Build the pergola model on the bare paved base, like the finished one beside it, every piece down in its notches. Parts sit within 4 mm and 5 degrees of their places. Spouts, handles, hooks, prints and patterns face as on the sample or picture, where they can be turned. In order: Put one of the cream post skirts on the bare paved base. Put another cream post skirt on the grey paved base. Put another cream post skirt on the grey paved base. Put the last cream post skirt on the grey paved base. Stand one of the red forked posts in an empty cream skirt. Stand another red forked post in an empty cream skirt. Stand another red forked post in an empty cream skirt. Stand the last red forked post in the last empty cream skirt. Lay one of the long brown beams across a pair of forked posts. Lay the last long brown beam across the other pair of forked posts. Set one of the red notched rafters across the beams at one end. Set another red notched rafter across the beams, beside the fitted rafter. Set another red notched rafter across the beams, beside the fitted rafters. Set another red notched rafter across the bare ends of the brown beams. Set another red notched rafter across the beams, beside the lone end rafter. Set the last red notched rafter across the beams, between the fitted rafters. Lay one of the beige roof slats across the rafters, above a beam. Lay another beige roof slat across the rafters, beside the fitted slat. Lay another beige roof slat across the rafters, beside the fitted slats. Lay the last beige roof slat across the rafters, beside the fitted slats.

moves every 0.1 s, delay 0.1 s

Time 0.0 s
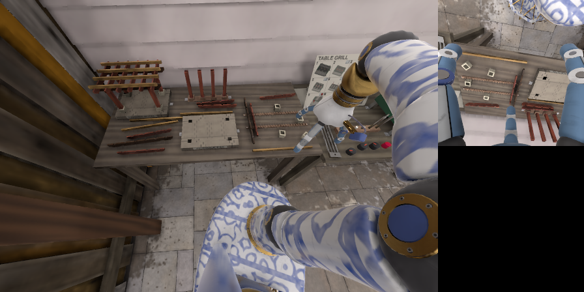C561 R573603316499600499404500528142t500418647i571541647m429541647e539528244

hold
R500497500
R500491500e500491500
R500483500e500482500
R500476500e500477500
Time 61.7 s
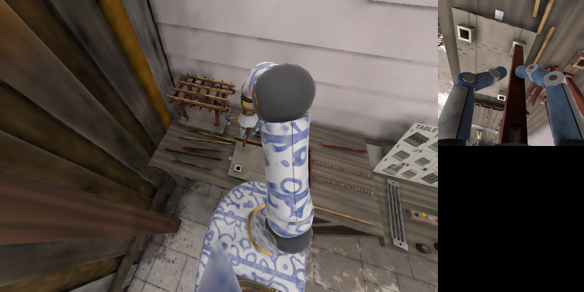C561 R532659353508599489553505585020t500484647i516507646m484513648e524545296

hold
R500500499500501500500
R500501499
R501504499
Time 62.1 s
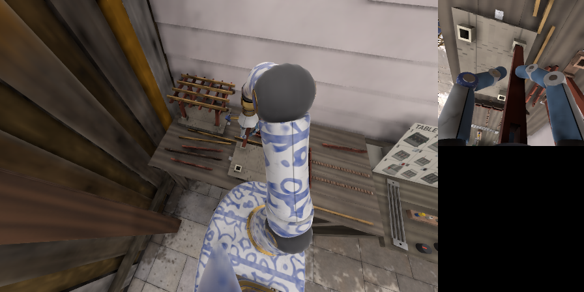C561 R532659353508599489553505585020t500484647i516507646m484513648e524545296

R501506500
R500508499
R500508499
R500505499500499500500
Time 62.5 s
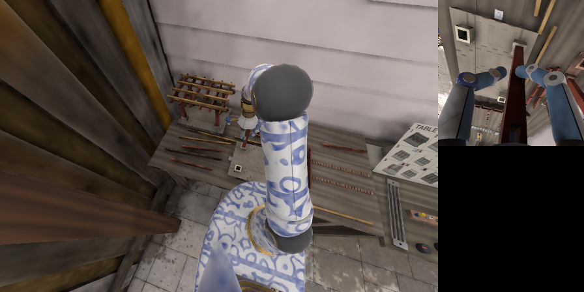C561 R532661352508599489553505584020t500484647i516507646m484513648e524546297

hold
hold
hold
R500503499500501500500
R500507498
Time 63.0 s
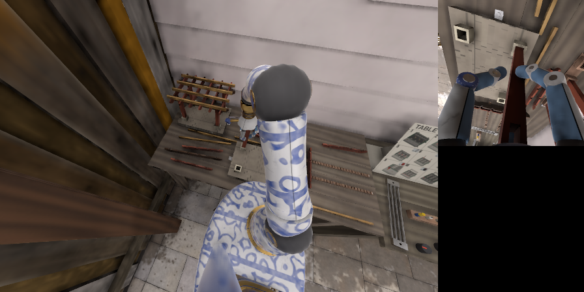C561 R532663352508599489553505585020t500484647i516507646m484513648e524547298

R500509498
R500509498
R500509499
R500508500
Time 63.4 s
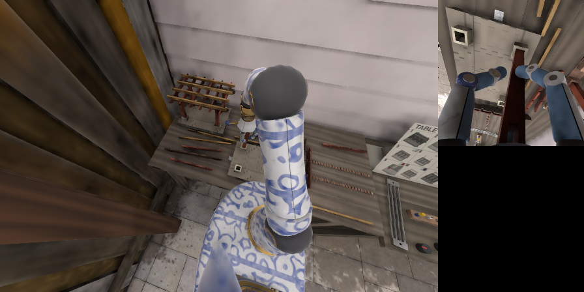C561 R532666351508599489553505584020t500484647i516507646m484513648e523548299

R500505500
R500502500
hold
hold
R500505500
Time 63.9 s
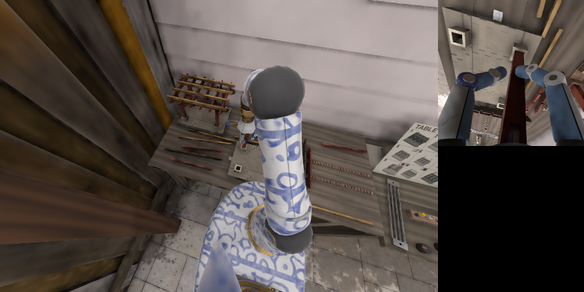C561 R532669351508599489553505584020t500484647i516507646m484513648e523549301

R500511501
R500512501
R501510500
hold
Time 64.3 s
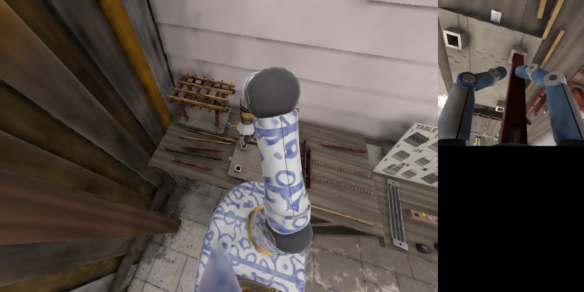C561 R532673352508599489553505585020t500484647i516507646m484513648e523551303

R500502500
hold
hold
Ri500501501m501496499
Rm500499500
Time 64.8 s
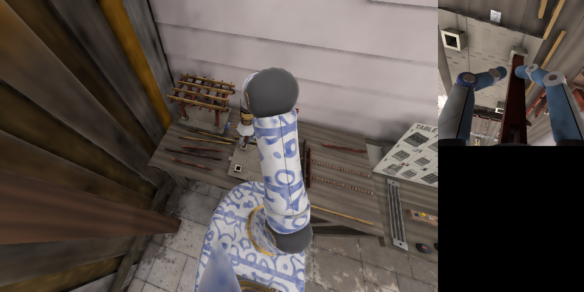C561 R532674352508599489553505585020t500484647i515507645m484513648e522552304

Ri500501500m500501500
Rt500498500i500501499m500502500
Rt500497500i501501499m499502500
Rt500496500i502502500m498502500
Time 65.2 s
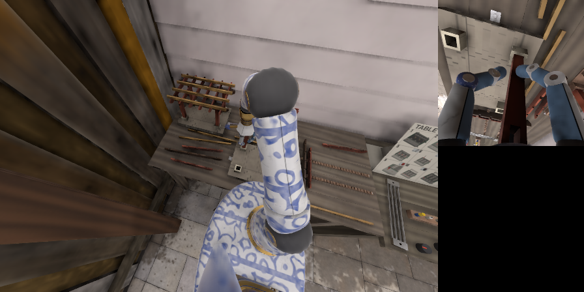C561 R532674352508599489553505585023t500483647i517508646m482514648e522552304

Rt500493500i505504500m495503499
Rt500489500i510507501m492503499
Ri508505501m494501499
Ri505503501
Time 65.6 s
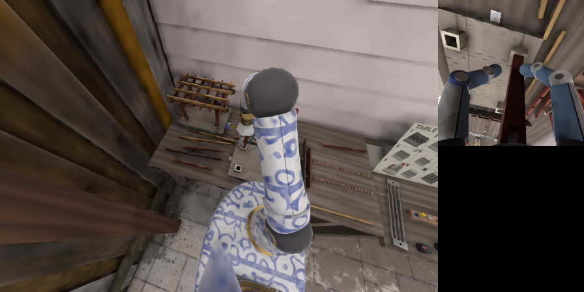C561 R532674352508599489553505585038t500474647i523512646m476517647e522552304

Rm499499500
Ri500501500
R500498500
R500490500m500499500
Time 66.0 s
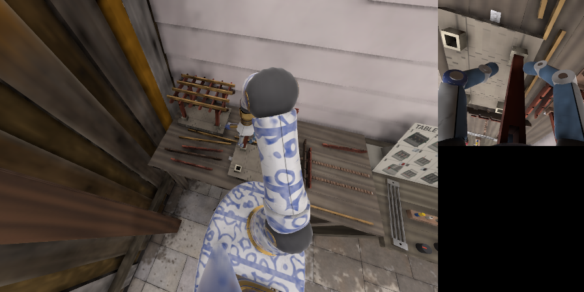C561 R532674352508599489553505585044t500470647i526514647m474516647e522552304

R500480500
R501469500
R501462500
R500460500
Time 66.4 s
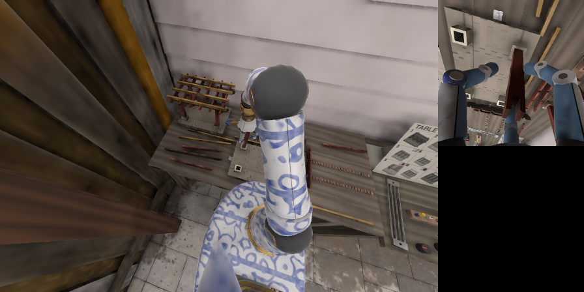C561 R533664352508599490553505584044t500470647i526515647m474515647e524548299

R500462500
R500470500
R500479500
R500490500
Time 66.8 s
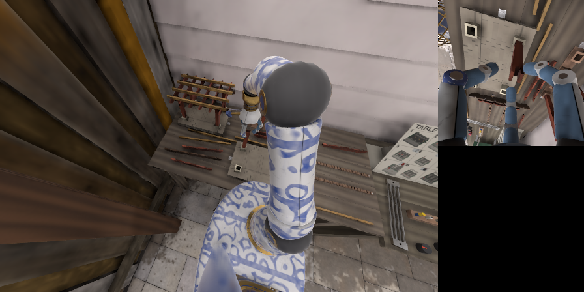C561 R532650352507599490553505584044t500470647i526515647m474515647e526542292

hold
R500500500
hold
R501499501t500502500i498499500m502499500
R504494506t500504499i496498499m505497498
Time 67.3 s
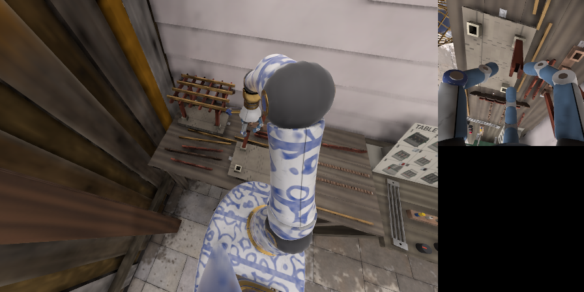C561 R533648352508599489553505584044t500470647i526515647m474515647e526541291

R510489513t500502500i499499500m501499500
R519488525
R526489535
R531493542501498501500
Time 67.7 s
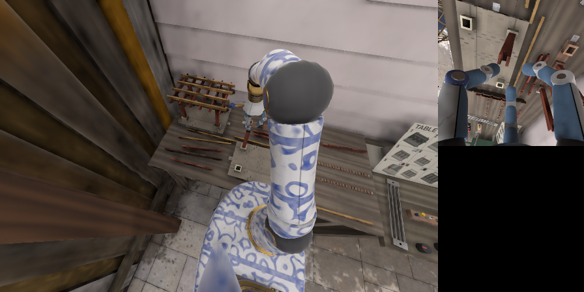C561 R538644359507599489553505584039t500473647i524513646m476514647e528543294

R533496544502495501500e510521530
R533500544503492502500
R533502544504490503500
R534502544505489503500
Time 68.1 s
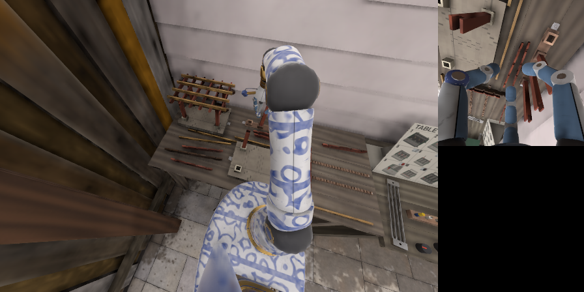C561 R551643378506599492546505589039t500473647i524514646m476514647e533552306

R534501543505488503500
R530502540504489503500
R526505535503491503500
R517510524503495502500
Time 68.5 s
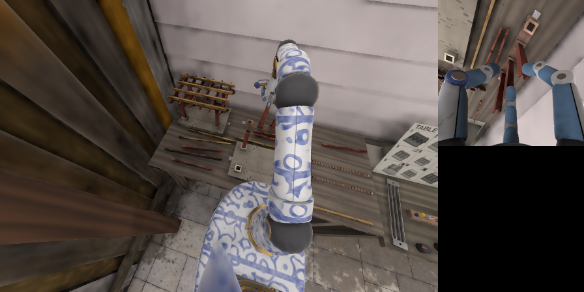C561 R564644395502600497531503595039t500473647i524514646m476514647e543564318

R509513512502498501500
R502508504
R501503501
R500500500
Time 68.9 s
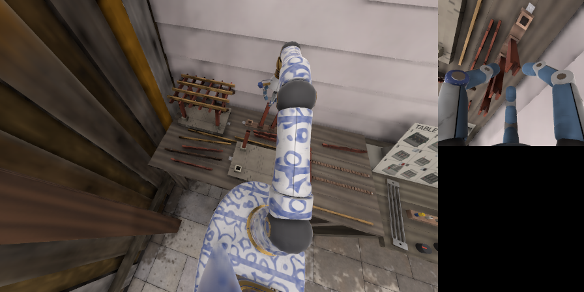C561 R567648400500600498528501596039t500473647i524514646m476514647e548573323

hold
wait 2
R500506501
R500514502
R500522502
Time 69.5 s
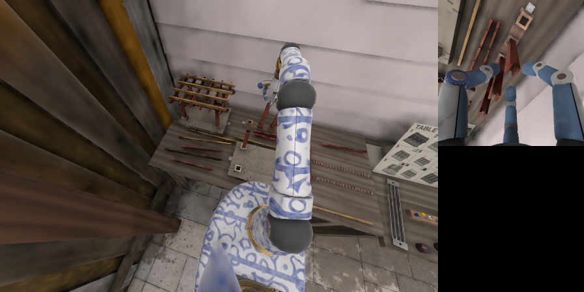C561 R567649400500600499528501596039t500473647i524514646m476514647e548573323

R500525501
R500522500
R500516499
R500509499
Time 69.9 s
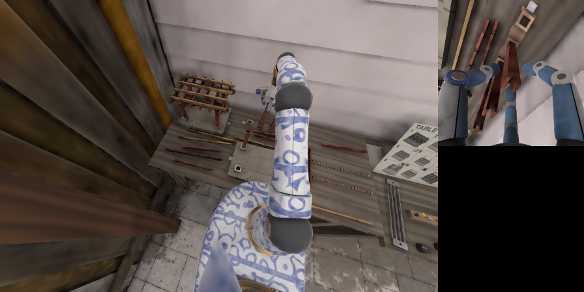C561 R567659401500600499528501596039t500473647i524514646m476514647e548576325

hold
hold
hold
Rt500512500i492496500m509495500
hold
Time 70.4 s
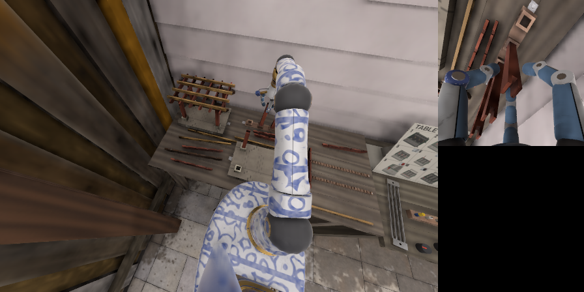C561 R567660401500600499528501596039t500473647i524514646m476514647e548577325

Ri492496500
hold
Rt500502500i495497500m503498499
Rt500503499i493496499m505497498
Rt500504499i492495498m507497498
Rt500505498i491495496m509496496
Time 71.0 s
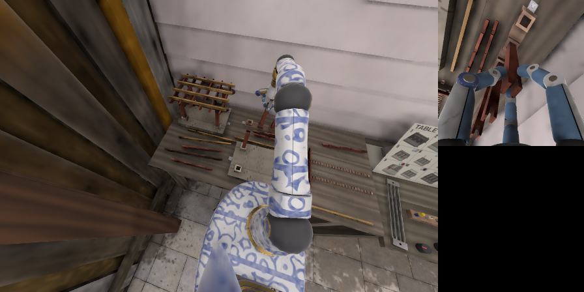C561 R567660401500600499528501596020t500484647i516509648m483509647e548577325

R500500500i490495495m510496496
Rt500506497m511496495
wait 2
R500492500
R500483500
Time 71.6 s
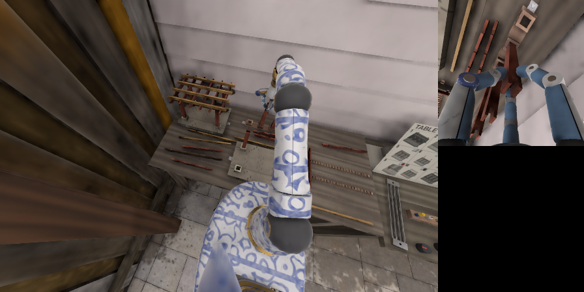C561 R567660401500600499528501596019t500484647i516509648m484509647e548577325

R500476498
R499473495
R496472483
R493474469
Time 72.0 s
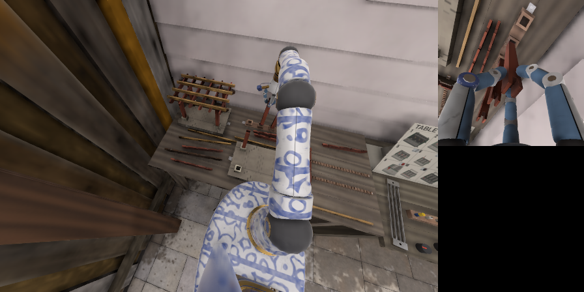C561 R567650399500600499528501596019t500484647i516509648m484509647e548573323

R490478456
R488483451
R488488448e486460460
R487490448
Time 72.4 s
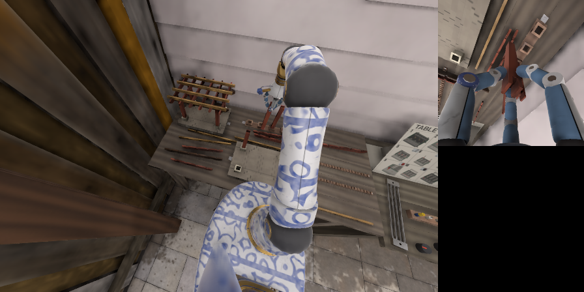C561 R563642381500600500528500596019t500484647i516509648m484509647e544554310

R484492448
R481493449
R476495451
R471498455
